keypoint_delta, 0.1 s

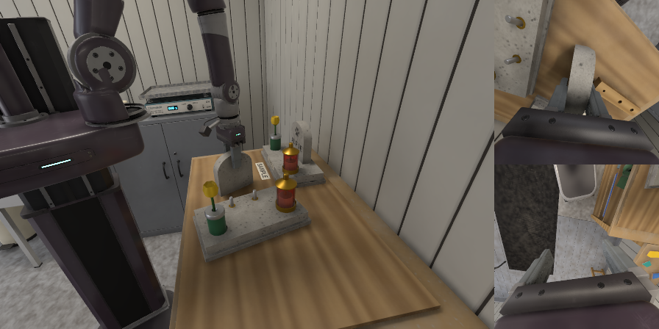R -370 112 122, 0 100 0, 87 0 50, 94. L -70 346 655, -1 100 -1, -56 0 83, 34. Base. Camera 460, -3 48 88, 100 7 0

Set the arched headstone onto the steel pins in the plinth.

R500500500500500500500500500 L500487499507499493494499509 B500500500
